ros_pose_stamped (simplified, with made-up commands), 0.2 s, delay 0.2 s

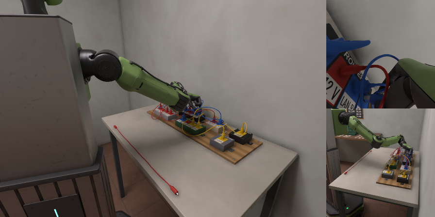R 322 -671 883, -58 -26 -77, 25 -96 13, 1, tips 13 37 123, 17 61 126, 7 46 63, -10 38 59. Base. Camera -531 -230 1258, 91 -21 -36, -24 -97 -2
pose: {position: {x: 0.3220, y: -0.6707, z: 0.8826}, orientation: {x: 0.935, y: 0.099, z: -0.323, w: 0.106}}
gripper: {position: 0.0011}
thumb: {thumb_x: 0.0126, thumb_y: 0.0370, thumb_z: 0.1231}
index: {index_x: 0.0167, index_y: 0.0608, index_z: 0.1260}
middle: {middle_x: 0.0068, middle_y: 0.0455, middle_z: 0.0628}
ring: {ring_x: -0.0096, ring_y: 0.0383, ring_z: 0.0587}
base: {forward: 0.0000, left: 0.0000, turn_left: 0.000}

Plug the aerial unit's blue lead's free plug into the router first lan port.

pose: {position: {x: 0.3227, y: -0.6700, z: 0.8785}, orientation: {x: 0.935, y: 0.107, z: -0.322, w: 0.109}}
gripper: {position: 0.0000}
thumb: {thumb_x: 0.0195, thumb_y: 0.0687, thumb_z: 0.1077}
index: {index_x: 0.0210, index_y: 0.0305, index_z: 0.1115}
middle: {middle_x: 0.0067, middle_y: 0.0448, middle_z: 0.0635}
ring: {ring_x: -0.0095, ring_y: 0.0383, ring_z: 0.0588}
base: {forward: 0.0001, left: 0.0000, turn_left: 0.000}
